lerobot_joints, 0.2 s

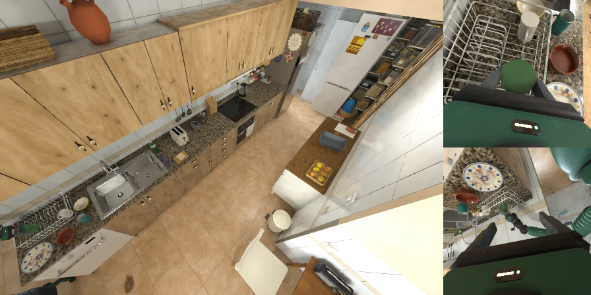R joints 104 53 133 144 -3 29 142, 328 -3 381, 31 78 -55, -92 39 4, 110. L joints 68 59 68 104 93 -35 43, 620 359 157, 57 2 -82, 4 -100 0, 70. Torso joints 742. Base. Camera 1775 -1019 1690, 41 45 -80, 73 -68 0
{"right_j1.pos": 104.1, "right_j2.pos": 52.9, "right_j3.pos": 132.6, "right_j4.pos": 143.6, "right_j5.pos": -3.0, "right_j6.pos": 29.5, "right_j7.pos": 142.2, "right_grip.pos": 100, "left_j1.pos": 67.8, "left_j2.pos": 58.9, "left_j3.pos": 68.5, "left_j4.pos": 103.7, "left_j5.pos": 92.7, "left_j6.pos": -35.1, "left_j7.pos": 43.1, "left_grip.pos": 63, "t1.pos": 741.5, "forward.pos": 0.0, "left.pos": 0.0, "turn_left.pos": 0.0}

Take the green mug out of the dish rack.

{"right_j1.pos": 104.2, "right_j2.pos": 52.9, "right_j3.pos": 132.7, "right_j4.pos": 143.6, "right_j5.pos": -3.0, "right_j6.pos": 29.5, "right_j7.pos": 142.3, "right_grip.pos": 100, "left_j1.pos": 70.1, "left_j2.pos": 57.2, "left_j3.pos": 74.2, "left_j4.pos": 102.4, "left_j5.pos": 99.1, "left_j6.pos": -39.6, "left_j7.pos": 37.6, "left_grip.pos": 54, "t1.pos": 741.5, "forward.pos": -0.2, "left.pos": -0.1, "turn_left.pos": 0.0}
